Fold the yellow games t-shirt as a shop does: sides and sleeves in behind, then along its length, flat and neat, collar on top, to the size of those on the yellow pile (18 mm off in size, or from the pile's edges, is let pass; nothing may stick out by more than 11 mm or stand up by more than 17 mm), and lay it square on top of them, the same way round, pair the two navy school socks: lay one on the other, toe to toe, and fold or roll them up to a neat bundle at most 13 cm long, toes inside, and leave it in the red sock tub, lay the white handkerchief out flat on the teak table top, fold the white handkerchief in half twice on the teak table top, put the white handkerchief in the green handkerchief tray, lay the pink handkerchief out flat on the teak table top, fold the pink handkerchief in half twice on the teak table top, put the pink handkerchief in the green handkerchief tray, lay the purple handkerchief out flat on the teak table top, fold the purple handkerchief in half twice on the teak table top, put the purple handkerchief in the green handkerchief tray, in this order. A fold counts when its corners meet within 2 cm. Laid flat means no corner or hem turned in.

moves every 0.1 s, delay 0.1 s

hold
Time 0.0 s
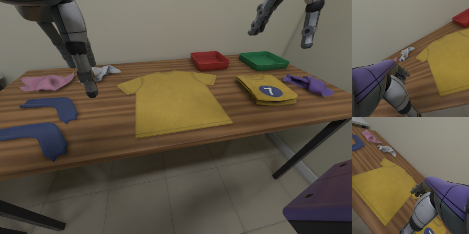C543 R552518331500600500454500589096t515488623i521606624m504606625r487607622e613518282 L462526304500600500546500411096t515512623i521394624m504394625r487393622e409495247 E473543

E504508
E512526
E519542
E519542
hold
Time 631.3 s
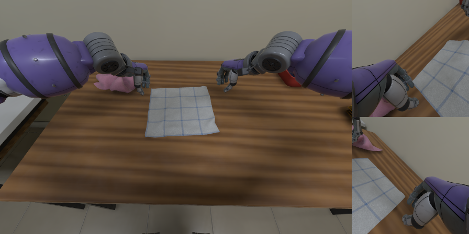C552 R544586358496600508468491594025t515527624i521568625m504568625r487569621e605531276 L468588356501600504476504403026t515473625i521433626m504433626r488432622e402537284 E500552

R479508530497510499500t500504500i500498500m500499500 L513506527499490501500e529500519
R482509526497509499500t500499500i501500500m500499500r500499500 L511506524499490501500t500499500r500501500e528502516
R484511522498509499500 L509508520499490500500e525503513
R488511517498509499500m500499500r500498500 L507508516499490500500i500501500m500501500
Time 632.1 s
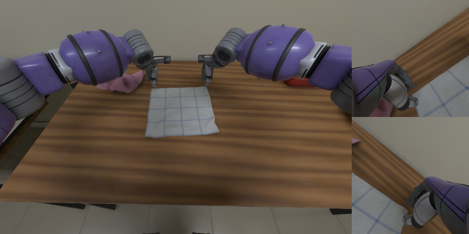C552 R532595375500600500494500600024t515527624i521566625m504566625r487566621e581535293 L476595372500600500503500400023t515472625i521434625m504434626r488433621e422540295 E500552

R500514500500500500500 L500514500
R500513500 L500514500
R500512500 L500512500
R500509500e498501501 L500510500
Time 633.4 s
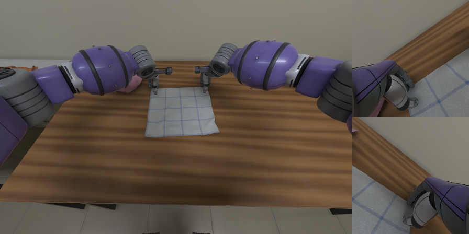C552 R532605376500600500495500600024t515527624i521566625m504566625r487566621e579539294 L476605373500600500505500400023t515472625i521434625m504434625r488433621e424545294 E500552

R500507500 L500508500
R500508499t500504500i500498500r500496500 L500508500
R500507500t501509498i500495499m500498499r500495500 L500507500
R500506500t501515496i500492498m500496499 L500506500m500499500
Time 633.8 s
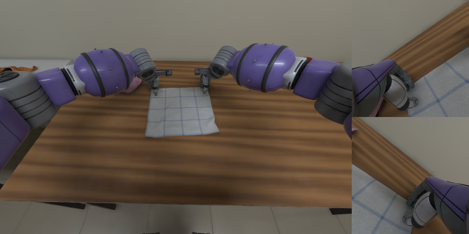C552 R532606376500600500495500600023t515527624i521566625m504566625r487565621e579540294 L476606373500600501505501400023t515472624i521435625m504435625r488433621e424546295 E500552

R501505500 L500505500i500499500
Rt501512496i500494498m500496499r500498500 L500504499t500495499i500503500m500501500r500505500
R500503497t501506499i500496499 L500504498t501482494i500509497m500505498r500507500
R500503497t501511496i500492498m500495499r500498500 L500504497t503469488i499518494m500510497
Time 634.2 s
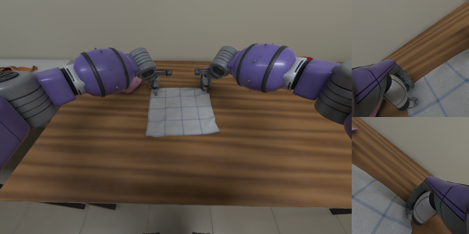C552 R532606376500600500495500600002t516542620i521558623m504561623r487561621e579540294 L476606373500600500505500400022t515472624i521435625m504434625r488434622e424546295 E500552

R500503497t502514494i500490497m500495499r500498500 L500503496t505462480i499522490m501513495
R501503496t503524486i499483493m501491497r500497500 L500501497t504474485r500502500
R501503496t504523486i499482492m501492497r500497500 L500501497t500516507i501494503m500496503r500502500
R500500500500500500500t505522486i499481491m500493497r500497500 L500500500t500513508i501497503m499498504r500505500
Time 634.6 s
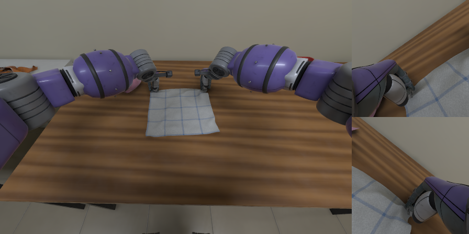C552 R532606375500600500495500600000t515550618i521556623m504555622r487558621e580540293 L476606371500600500505500400000t515449617i520443623m505445622r488440621e423546294 E500552

Ri501479491m500493498 Lt500510506i501498502m499499503r500505500
Rt506522486m500492497r500498500 Lt500500502i500501501m500503501r500505500
Rt506522486i499479490r500498500 Lt500496500i500503500m500504500r500505500
Rt506524486i501477490m501492497r500497500 Lt500495500m500505500r500505500
